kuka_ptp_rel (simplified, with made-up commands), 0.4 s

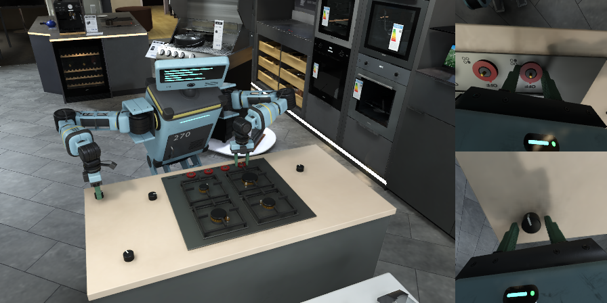R joints 111 123 -87 132 -89 85 -71, 220 -530 893, -1 0 -100, 99 -17 -1, 53. L joints 131 40 -105 132 -88 78 66, 368 144 890, 0 0 -100, 41 91 0, 43. Torso joints 377. Base. Camera 1586 -764 1812, -72 49 -49, 56 83 0

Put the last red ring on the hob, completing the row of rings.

R: PTP_REL {A1 -0.17, A2 -0.14, A3 -0.43, A4 0.04, A5 -0.30, A6 -0.45, A7 0.18}
R: GRIP(22.4)
L: PTP_REL {A1 -0.09, A2 0.22, A3 0.08, A4 -0.10, A5 0.19, A6 -0.13, A7 -0.31}
L: GRIP(59.1)
